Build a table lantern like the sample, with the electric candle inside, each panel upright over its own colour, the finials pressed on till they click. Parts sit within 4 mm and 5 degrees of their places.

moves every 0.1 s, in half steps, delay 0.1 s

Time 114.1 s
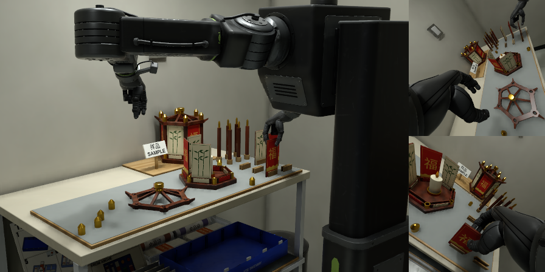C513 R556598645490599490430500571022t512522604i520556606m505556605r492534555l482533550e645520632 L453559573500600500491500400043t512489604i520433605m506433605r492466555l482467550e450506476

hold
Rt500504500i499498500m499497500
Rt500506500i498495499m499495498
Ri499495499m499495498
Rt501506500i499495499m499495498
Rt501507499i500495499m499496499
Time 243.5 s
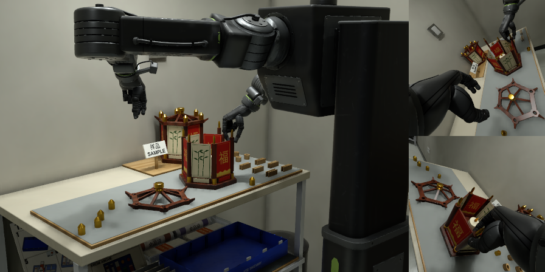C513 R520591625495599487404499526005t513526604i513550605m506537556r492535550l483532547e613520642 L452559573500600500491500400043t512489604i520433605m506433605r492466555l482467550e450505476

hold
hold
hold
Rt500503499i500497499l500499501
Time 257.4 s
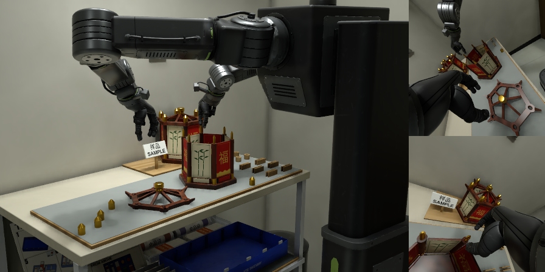C513 R498580653486599496470499595021t512516604i512562605m506537558r492533552l482531547e586514640 L457578577500600500447500415043t512489604i520433605m506433605r492466555l482467550e445508491

R571470529503454497500r500500502 L517548513500546500500
R577472531503452497500r500500502l500501501e597472516 L518546511500546500500
R579474531503452497500e599470510 L516546510500546500500
R579474529505452497500r500500501 L517556513500536500500
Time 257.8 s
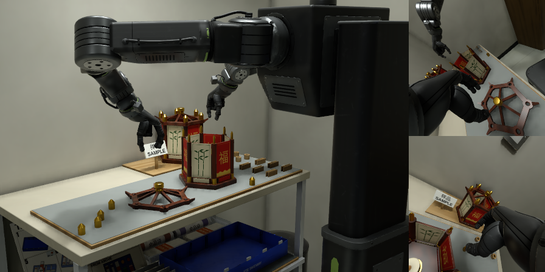C513 R509575657489599495447498585022t512516604i512563606m505536562r492533554l482532548e601510643 L460586580501600500427500431043t512489604i520433605m506433605r492466555l482467550e444512499

R579474531505452497500l500500501 L519568515499522502500
R579472531505452497500r500501501l500500501 L519568515501510502500
R579474531503452497500 L516558510e502526538
R579472531503452497500l500501501 L511536505
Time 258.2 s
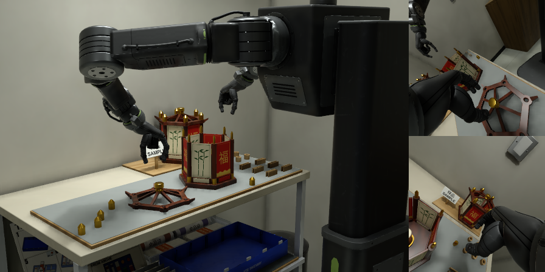C513 R521571663492600496426497568022t512516604i512563606m505536562r492534555l482532550e617506642 L462597582500600500419500442043t512489604i520433605m506433605r492466555l482467550e444517507

R579472531503452497500 L506518502
R579474531505452497500 L502506499500500500500
R577472531505452497500
R577474529505452497500
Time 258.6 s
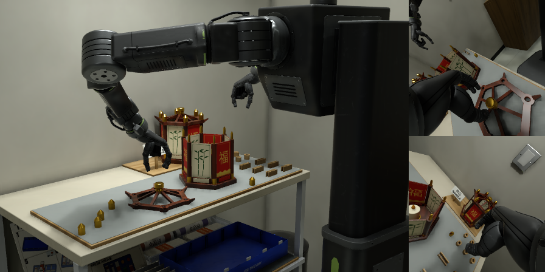C513 R534567668495600496411497546022t512516604i512563606m505536562r492534555l482533550e628505640 L463600583500600500419500442043t512489604i520433605m506433605r492466555l482467550e444518508

R577472531505452497500
R577474529503452497500
R577474529503452497500
R573476528503454497500
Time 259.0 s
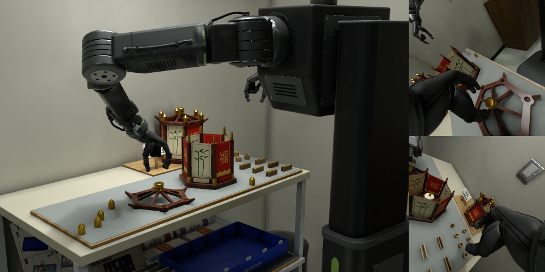C513 R546563673498600498402498521022t512516604i512563606m505536562r492534555l482533550e636507637 L463600583500600500419500442043t512489604i520433605m506433605r492466555l482467550e444518508

R568478526505456497500e514502493
R554480521503464497500 L501498498
R541482515502472499500
R525488507
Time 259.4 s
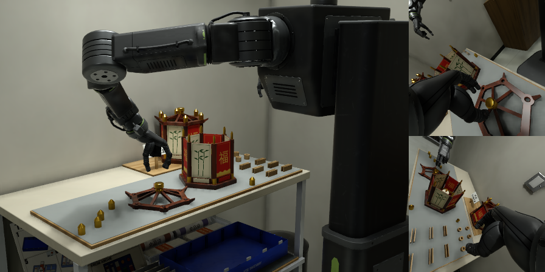C513 R557560677499600499400499497022t512516604i512563606m505536562r492534555l482533550e639507636 L463600583500600500419500442043t512489604i520433605m506433605r492466555l482467550e444518508

hold
R505498497500496500500
hold
hold
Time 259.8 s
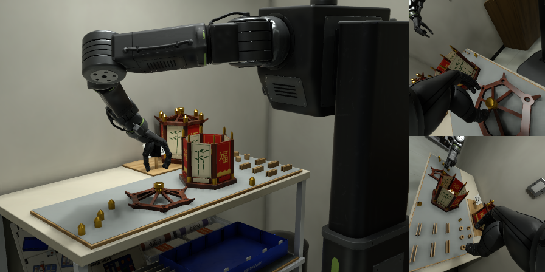C513 R559559678499600500400499492022t512516604i512563606m505536562r492534555l482533550e639507635 L463600583500600500419500442043t512489604i520433605m506433605r492466555l482467550e444518508

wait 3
R501500498
R501500498501500498500
hold
hold
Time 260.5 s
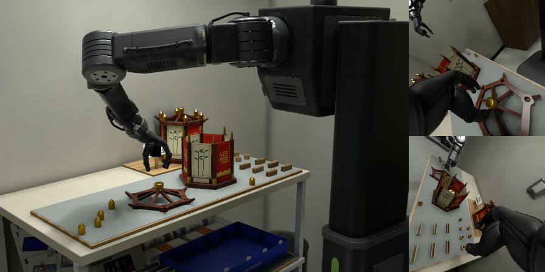C513 R559559678500600500400500492022t512516604i512563606m505536562r492534555l482533550e639507636 L463600583500600500419500442043t512489604i520433605m506433605r492466555l482467550e444518508

hold
L504518501
L505536503
L505552503
L503558503
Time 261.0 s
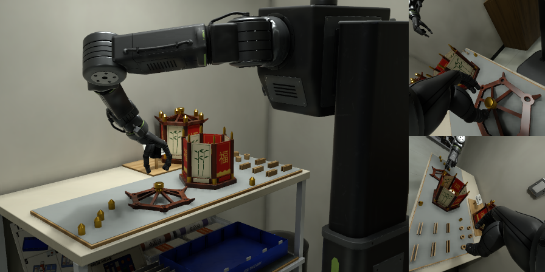C513 R559559678500600500400500492022t512516604i512563606m505536562r492534555l482533550e639507636 L464604583500600500419500442043t512489604i520433605m506433605r492466555l482467550e445521510

L502556501
L502550499
L503534497e505514514
Le503506511
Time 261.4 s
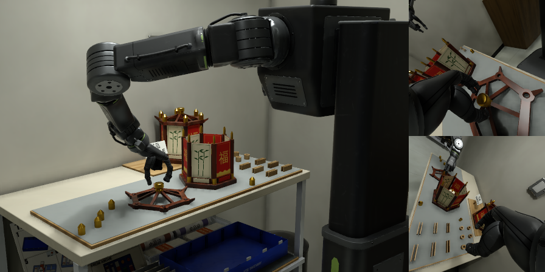C513 R559559678500600500400500492022t512516604i512563606m505536562r492534555l482533550e639507636 L464613584500600500419500442043t512489604i520433605m506433605r492466555l482467550e446526513

hold
L501500498
hold
hold
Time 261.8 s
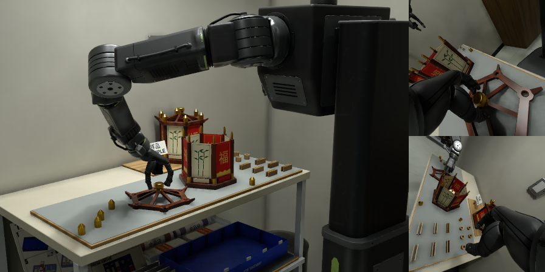C513 R559559678500600500400500492022t512516604i512563606m505536562r492534555l482533550e639507636 L464614584500600500419500442043t512489604i520433605m506433605r492466555l482467550e446526513

Lt502488501i498504501m497504502
Lt501490501i499504501
Lt501489501i499504501m498504502
Lt501491499i500504500m500505500
Lt501493499i500505500m500506499
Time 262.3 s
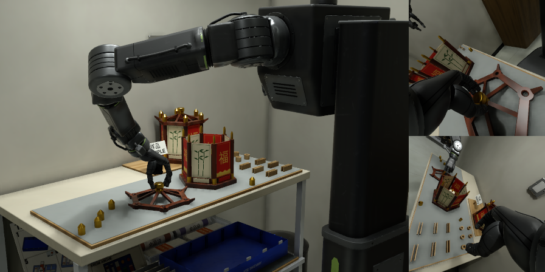C513 R559559678500600500400500492022t512516604i512563606m505536562r492534555l482533550e639507636 L464614584500600500419500442027t514477605i518437606m503438607r492466555l482467550e446526513

Lt501491498i500505500m500506499
Lt501488497i500505500m500506499
Lt501485496m500505500
Lt501483496i499506500
hold
